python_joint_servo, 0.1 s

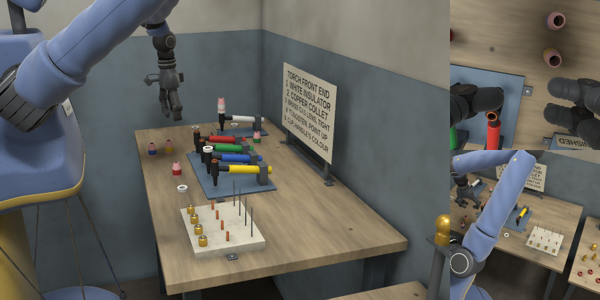R joints 130 16 -106 133 -62 23 111, 489 44 148, 5 -1 -100, -11 99 -1, 41, tips 0 -32 159, 15 31 160, -15 31 161. Torso joints 537. Base. Camera 299 -1420 611, 23 90 -37, 97 -25 -2
arm.servo_j([2.277, 0.278, -1.847, 2.314, -1.086, 0.405, 1.939])
arm.gripper.move(0.041)
arm.move_thumb(0.000, -0.032, 0.159)
arm.move_index(0.015, 0.031, 0.160)
arm.move_middle(-0.015, 0.031, 0.161)
torso.move(0.537)
base.move(0.000, 0.000, 0.000)

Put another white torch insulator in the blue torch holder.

arm.servo_j([2.276, 0.275, -1.848, 2.305, -1.086, 0.407, 1.920])
arm.move_thumb(0.000, -0.033, 0.159)
